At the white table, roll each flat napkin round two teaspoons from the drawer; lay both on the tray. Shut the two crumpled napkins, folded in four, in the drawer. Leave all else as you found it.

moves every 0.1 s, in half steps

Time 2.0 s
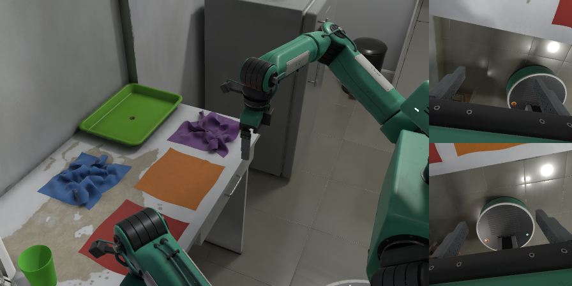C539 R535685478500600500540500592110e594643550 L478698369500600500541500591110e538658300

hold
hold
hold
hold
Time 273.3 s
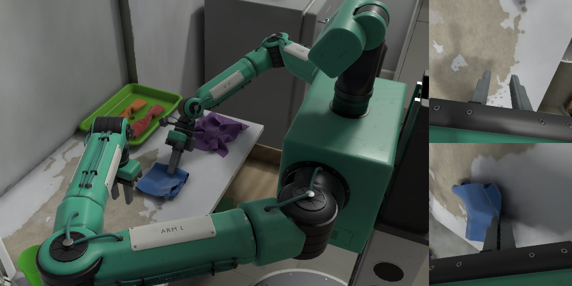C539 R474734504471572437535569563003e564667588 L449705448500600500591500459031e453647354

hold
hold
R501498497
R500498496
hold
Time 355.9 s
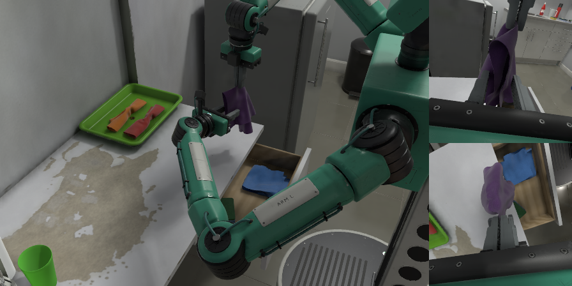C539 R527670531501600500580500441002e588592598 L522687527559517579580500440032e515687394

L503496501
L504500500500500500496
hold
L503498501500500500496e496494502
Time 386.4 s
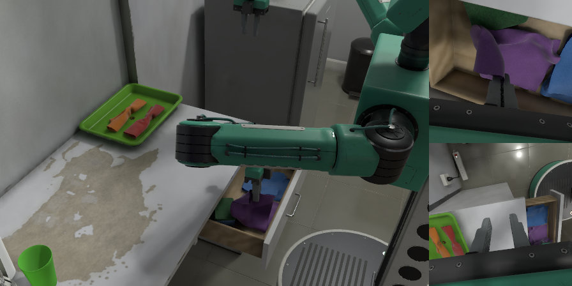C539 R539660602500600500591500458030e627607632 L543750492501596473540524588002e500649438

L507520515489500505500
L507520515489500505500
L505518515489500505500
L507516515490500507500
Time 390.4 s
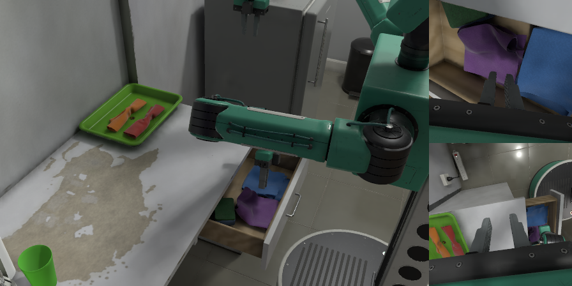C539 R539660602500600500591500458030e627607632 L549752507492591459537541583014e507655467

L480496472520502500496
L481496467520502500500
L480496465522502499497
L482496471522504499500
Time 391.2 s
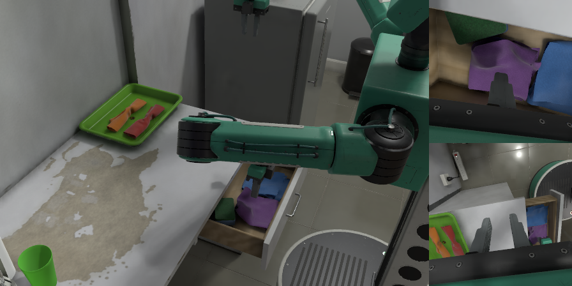C539 R539660602500600500591500458030e627607633 L542754498490598485541518589000e501651443

L490532498511502506500
L490532498511502506500
L491528500511502506500e499518487
L491518504511500504500e499508494
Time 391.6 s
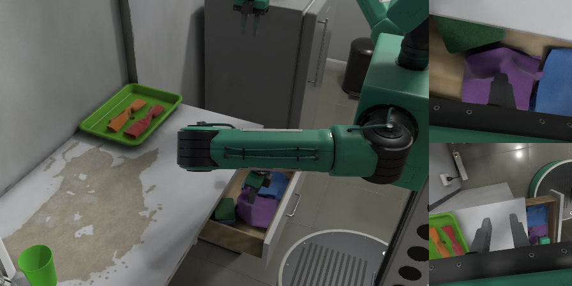C539 R539660602500600500591500458030e627607633 L540759498486599492541513590000e501655440

L494510505506500504500e499504498
L495506509504500505500
L495504513504500505500
L499504516504500505500
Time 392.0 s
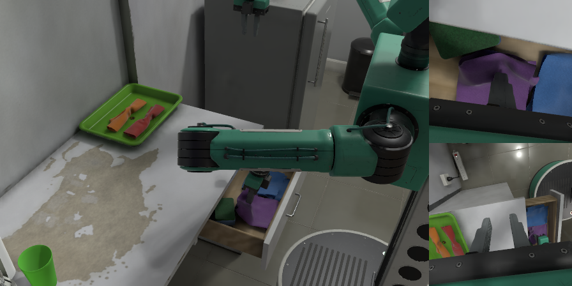C539 R539660602500600500591500458030e627607633 L538761501484599496541511591000e501656440

L498502521
L502500523503502503500
L502500528504502505500
L503500530504500505500
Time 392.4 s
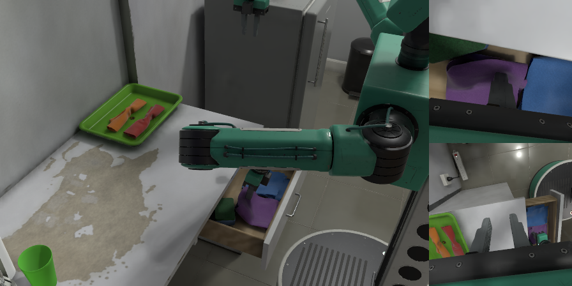C539 R539660602500600500591500458030e627607633 L538762507480598498541510591000e501658444

L504500533504500505500
L508500536e506506532
L509500540503500503500e509506538
L506498532503500503500e507504530
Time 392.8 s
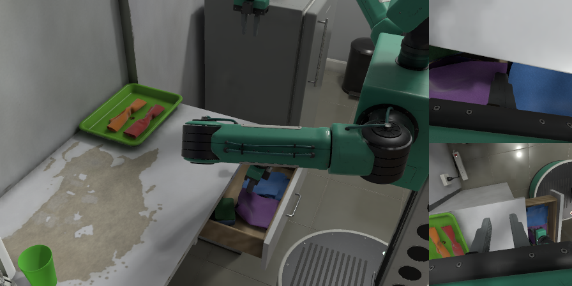C539 R539660602500600500591500458030e627607633 L539762514478598500541509591000e503659451

hold
hold
hold
L502496499
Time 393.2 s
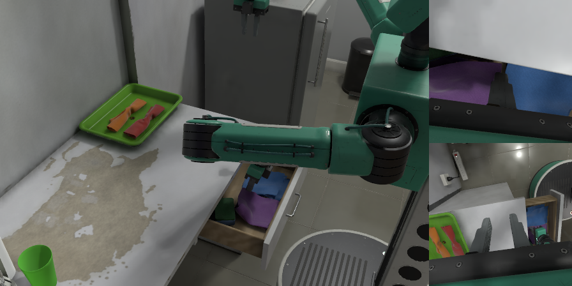C539 R539660602500600500591500458030e627607633 L540762516478597501541508591000e503660453

L505484502501500497500
L510468502499500494500
L513456500499500494500
L514454498499500494500
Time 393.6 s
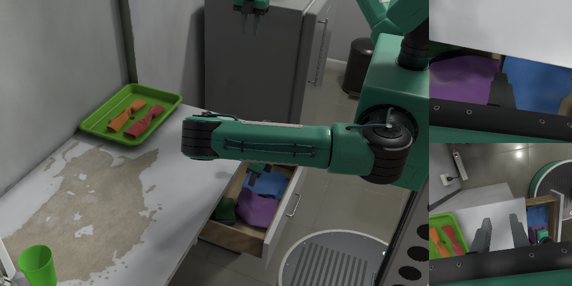C539 R539660602500600500591500458030e627607633 L542755516481598501541507591000e502656451

L513452494500500491500e495466485
L514450492500500491500
L515446489500500491500
L519446485500500491500
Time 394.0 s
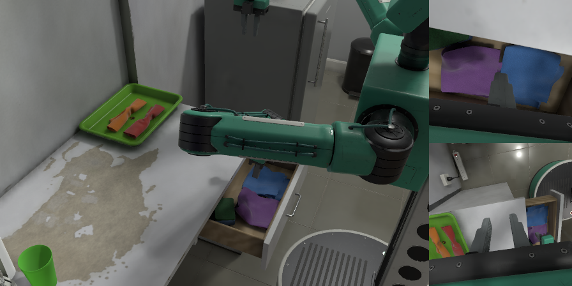C539 R539660602500600500591500458030e627607633 L544745515488599501542504591000e501650448

L519444480502500490500
L519442478503498492500
L521438475501498493500e498464468
L521442475501500493500e498460468
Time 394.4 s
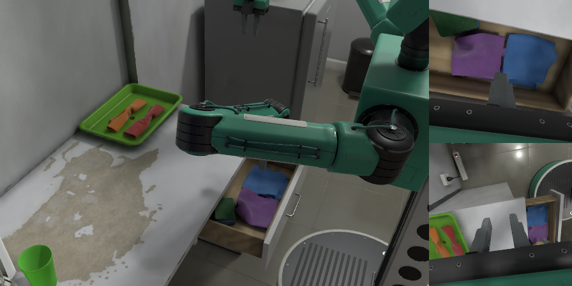C539 R539660602500600500591500458030e627607633 L549733510493600503541501591000e501643441

L514462483
L505486491499500498500
hold
hold
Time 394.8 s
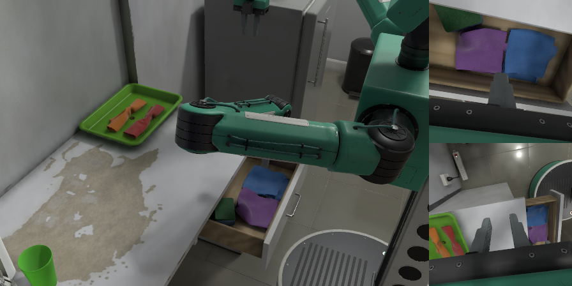C539 R539660602500600500591500458030e627607633 L550729509495600502541500591000e501639438

hold
hold
B496500500
B484500500
B468500500
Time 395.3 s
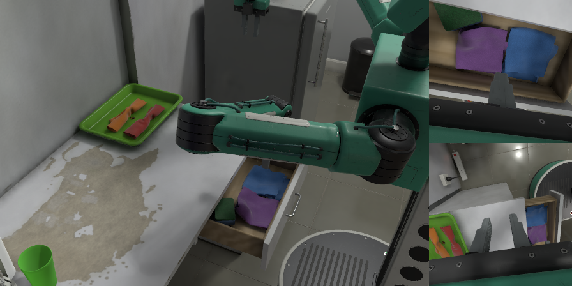C539 R540660601501600500591499458030e629607632 L551730508495600502541500591000e503639437

B455501500
B447501500
B445501500
B450500500
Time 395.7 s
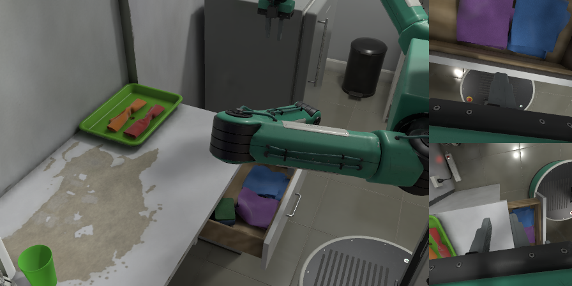C539 R561659591500600500591500458030e648607623 L572729499495600502541500591000e522639429

B462500500
B477500500
hold
hold
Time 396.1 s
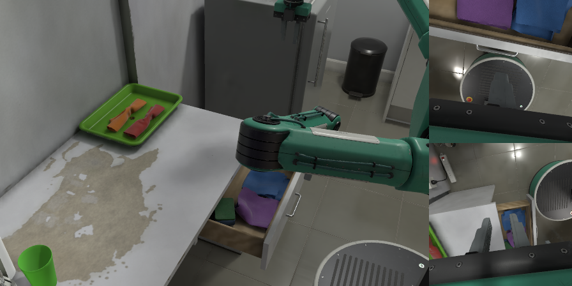C539 R570659587500600500591500458030e658607618 L581729495495600502541500591000e532640424

hold
hold
hold
R505498496 L499504487503500507500
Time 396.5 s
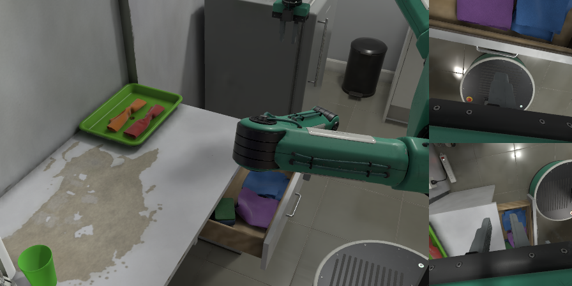C539 R570659588500600500591500458030e658607618 L581729495495600502541500591000e532639424

R499500498 L492512477506500513500
L489518472508500516500
L491518471508500516500
L491518471508500516500
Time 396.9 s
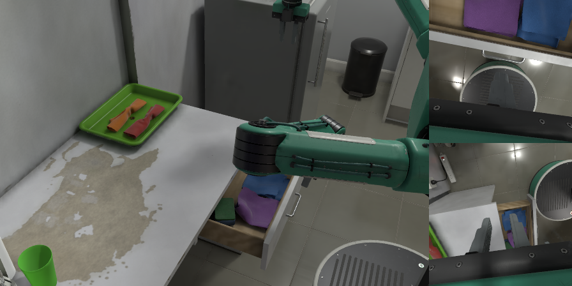C539 R570660588500600500591500458030e658607618 L579733490484599507541500591000e532641422

L488520470508500516500
L487522471508500516500
L485524472508500516500
L482528471508500516500e498524481
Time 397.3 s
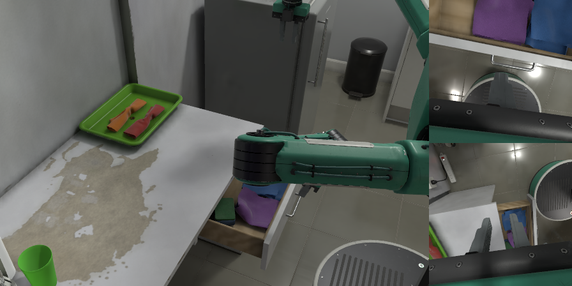C539 R570660588500600500591500458030e658607618 L576738484473596512541500591000e531645418

L481534467508500516500e500528480
Re495500498 L481540463508500516500e499544465
L481544463507500515500e503570444
R501498497 L479544464507500515500e509580432
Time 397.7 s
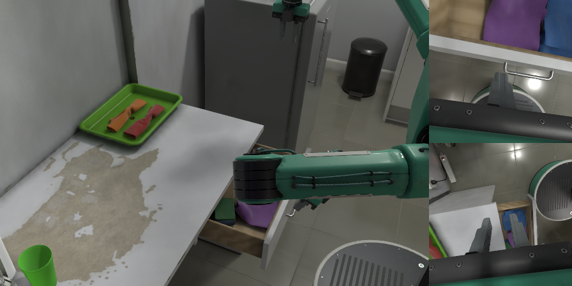C539 R570660588500600500591500458030e658607618 L572746477463591517541500591000e531655411

L479542468508500516500e513576437
L483532477508500516500e513560452
L487522486507500515500e511544466
L490512493506500513500e510534478
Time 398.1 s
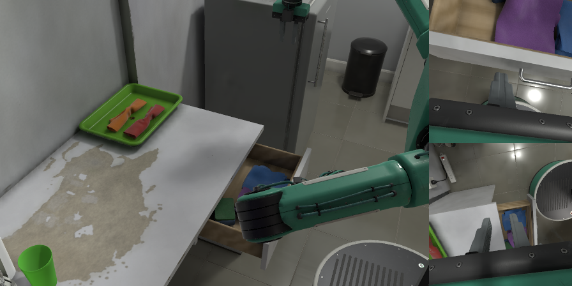C539 R570660587500600500591500458030e658607618 L568753472453586521541500591000e534668400

L493506499504500509500e508526483
L491502504503500507500e505520482
L489500505503500505500e506518484
L485500507503500505500e506516484
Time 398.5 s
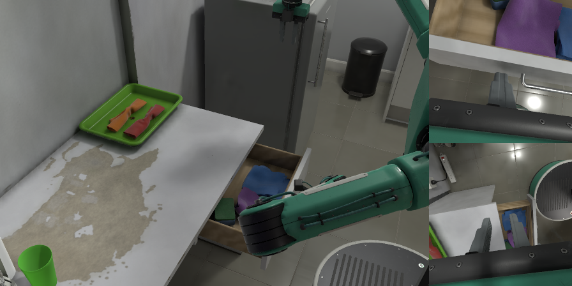C539 R570660588500600500591500458030e658607618 L566754473448582523541500591000e536673397

L485500507503500505500e507514486
L484500508503500507500
L482500508503500507500
L480500509503500505500
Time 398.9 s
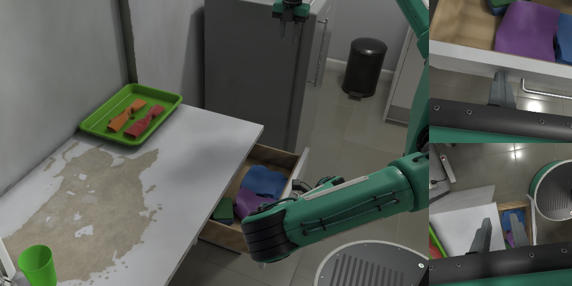C539 R570660587500600500591500458030e658607618 L563755474445580525541500591000e537676395

L478498510503500505500
L476498511503500507500
L475498512505500506500
L473498513504500505500e497490503
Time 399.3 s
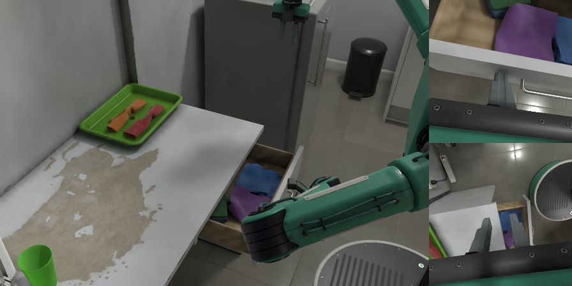C539 R570660588500600500591500458030e658607618 L558755476442577526541500591000e537675395

L473498513503500505500
L473498513503500505500
L471498513503500507500
L469498514503500507500
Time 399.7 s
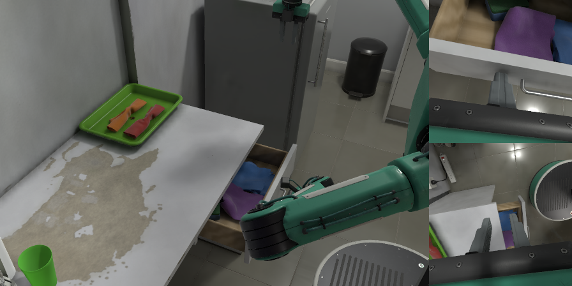C539 R570660588500600500591500458030e658607618 L551755479439574528541500591000e536674395

L471498513503500507500e496494506
L471498513503500505500
L473498513503500505500
L472498511503500505500
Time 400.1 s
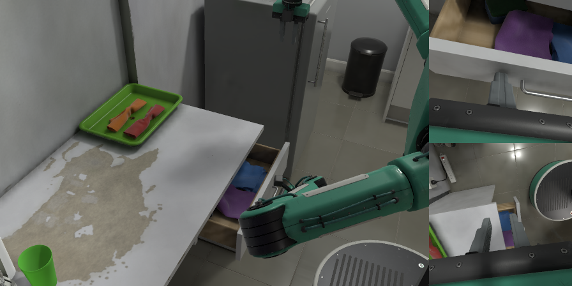C539 R570660588500600500591500458030e658607618 L546755482436571529541500591000e536673396

L472498511503500507500
L474498510503500507500e498496505
L476498511503500505500e497494508
L476498511503500505500e497494508
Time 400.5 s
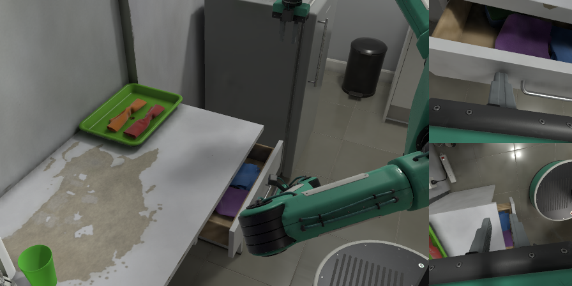C539 R570660588500600500591500458030e658607618 L539755485433567531541500591000e536673397

L475498512503500505500
L476498511
L476498511502500504500
L476498511503500505500
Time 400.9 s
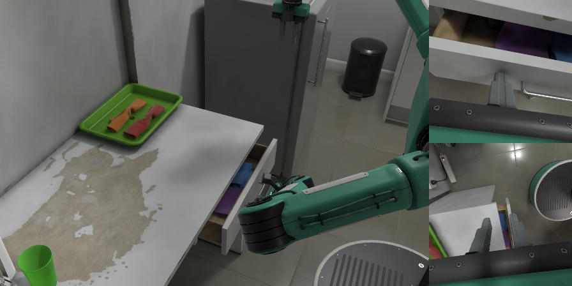C539 R570660588500600500591500458030e658607618 L535755487431565531541500591000e536672398

L476498511
L476500511502500504500
L476500511502500504500e497496508
L476500511503500505500e497496512
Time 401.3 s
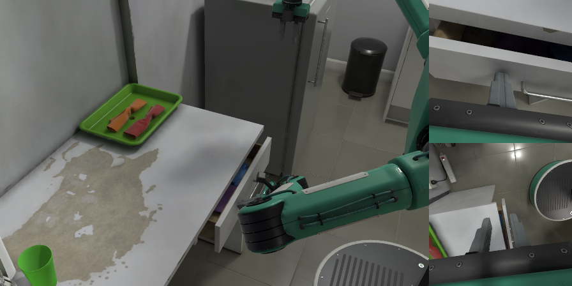C539 R570660587500600500591500458030e658607618 L529755490429562532542500591000e535672399

L476498509
L479498507502500504500
L479498507502500504500
L480498509503500505500
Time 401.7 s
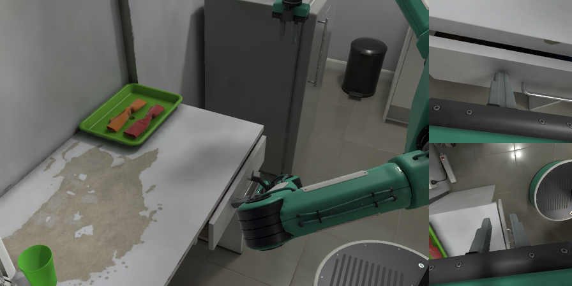C539 R570660588500600500591500458030e658607618 L524755492427560533542500591000e535672400

L482498508
L484498508502500504500
L485498507503500505500
L487498506e498498510
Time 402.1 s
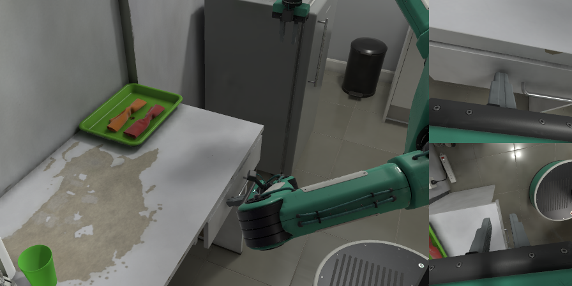C539 R570660588500600500591500458030e658607618 L521755493425557534542500591000e535673401

L489496505502500504500
L490496502
L493498503
hold
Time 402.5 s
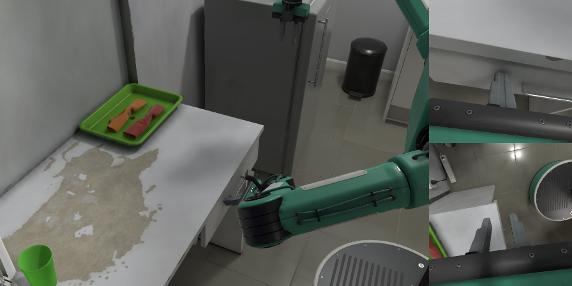C539 R570660588500600500591500458030e658607618 L518755494425556534542500591000e535672402

L498498501
hold
hold
L498498501
L496498502
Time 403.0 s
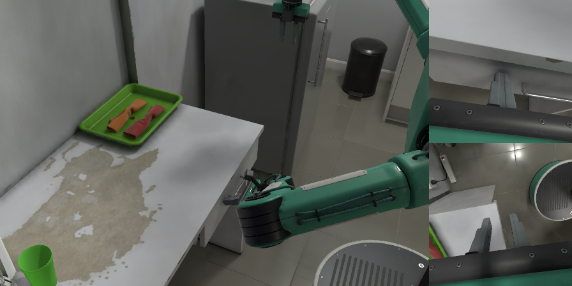C539 R570660588500600500591500458030e658607618 L518755495425556534542500591000e535672402

L495498503
hold
L498498501
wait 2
L498498501
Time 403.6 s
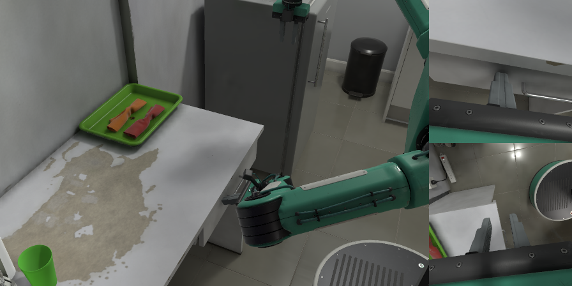C539 R570660588500600500591500458030e658607618 L517755495425556534542500591000e535672402

L496498502
L495498503
L495498503
hold
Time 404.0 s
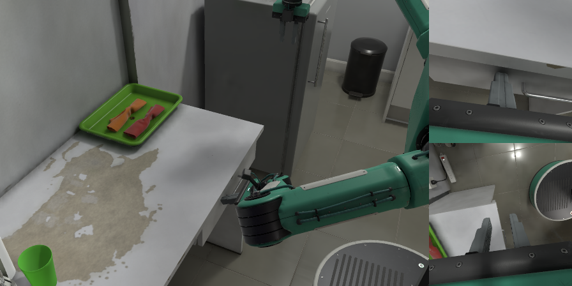C539 R570660588500600500591500458030e658607618 L516755495425556534542500591000e535672402

hold
hold
L497498499
L496498500
L494498501
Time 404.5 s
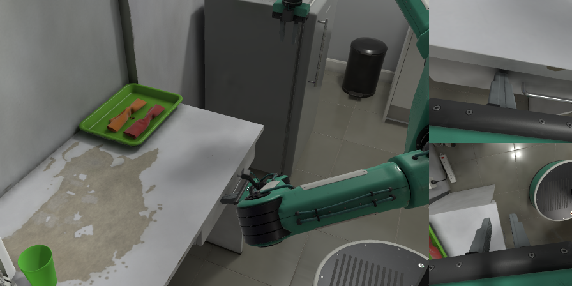C539 R570660588500600500591500458030e658607618 L516754496425556534542500591000e535672402

L495500503
hold
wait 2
L496498500
L492498502
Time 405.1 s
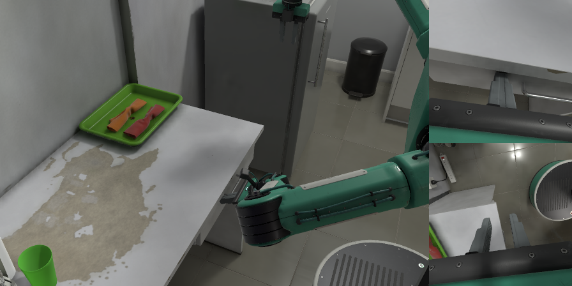C539 R570660588500600500591500458030e658607618 L515755496425556534542500591000e535672402

L490498502
hold
hold
R499498498500500500507 L506496495e499498503
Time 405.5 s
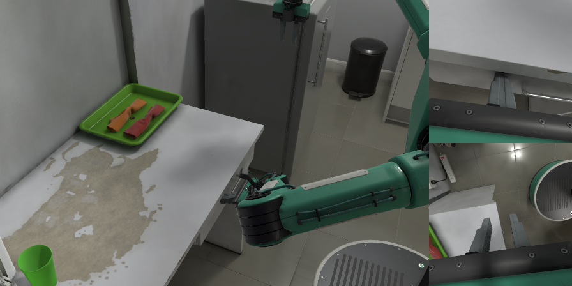C539 R570660587500600500591500458030e658607618 L515755496425556535542500591000e535672402

R501498497500500500515 L521494488e501502497
L536494483e502504495
R505496497500500500507 L539490480502500499516e503502492
L539486475500500496500
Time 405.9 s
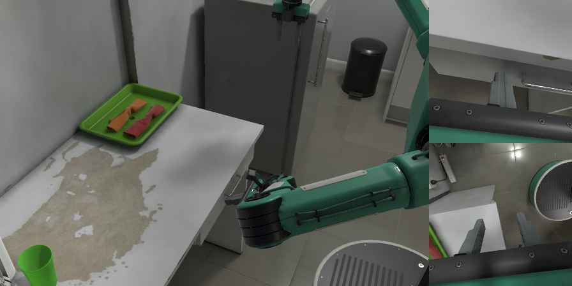C539 R570660587500600500591500458052e658607618 L521753493425556535542500591000e535672401

R504498498500500500507 L537482470496498491533
L534476464495498489500
R501498497500500500507 L534468458495500489516e501468464
L531462453494500487500
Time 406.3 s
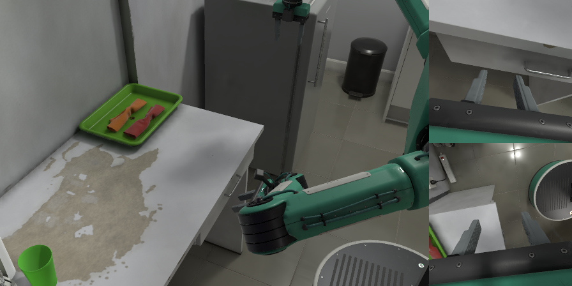C539 R570660587501600500591499458066e658607618 L528749486429562533541500591049e535668394

R504496498501500502508 L528460450494500487517
L524460452494500487500
R504498498500500500507 L522460452494500487508e511456451
L520462453494500487500
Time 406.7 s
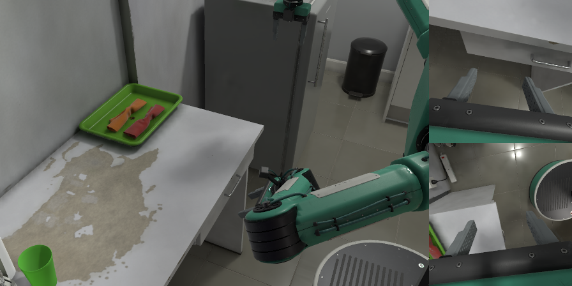C539 R570659587500600500591500458081e658607619 L533740476435570530541499591075e538659383

R502498499500500500507 L519464454492500486509
L517464455492500482500
R504496498500500500508 L515462456492500482509
L514462454492500482500
